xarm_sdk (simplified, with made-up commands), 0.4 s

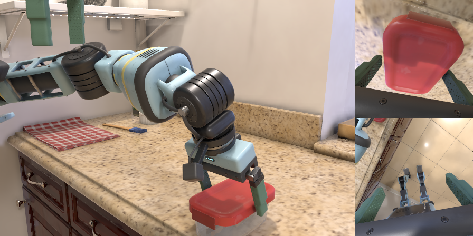R 425 -106 349, 0 0 -100, 0 -100 0, 110. L 667 16 67, 27 29 -92, -74 68 0, 110. Camera 591 -547 347, -4 97 -23, 100 4 0
right.set_servo_cartesian([425.0, -106.1, 348.7, -180.0, 0.0, 0.0])
right.set_gripper_position(850)
left.set_servo_cartesian([666.8, 15.8, 66.6, 180.0, 23.5, -132.6])
left.set_gripper_position(850)

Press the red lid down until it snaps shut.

right.set_servo_cartesian([424.4, -106.0, 349.1, -180.0, 0.0, 0.0])
left.set_servo_cartesian([670.5, 19.3, 87.7, 179.9, 23.3, -132.6])
